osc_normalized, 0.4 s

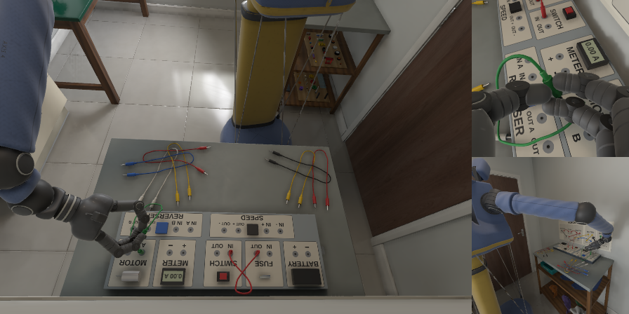R 767 -645 115, 26 69 -67, 86 -49 -17, 0, tips 0 -10 159, 15 12 160, -15 2 157. Base. Camera 961 -482 793, -49 17 -86, 21 97 8

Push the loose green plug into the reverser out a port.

[0.000, -0.004, -0.082, 0.000, 0.008, 0.002, 0.99, 0.000, -0.007, 0.006, 0.000, 0.015, 0.018, 0.000, 0.015, 0.011, 0.000, 0.000, 0.000]
